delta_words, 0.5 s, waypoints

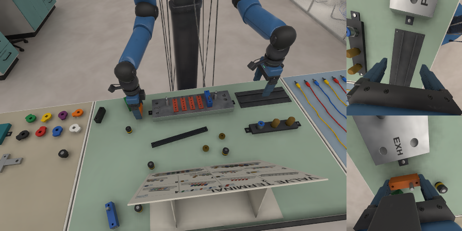R -207 633 514, 0 100 0, 5 0 -100, 76. L 349 572 568, 0 100 0, -10 0 99, 88. Base. Camera 659, -6 80 60, 100 7 0

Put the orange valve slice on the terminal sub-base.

R right 22 up 64 away 2 ccw 1 close 12 L tipaway 0 B500500500
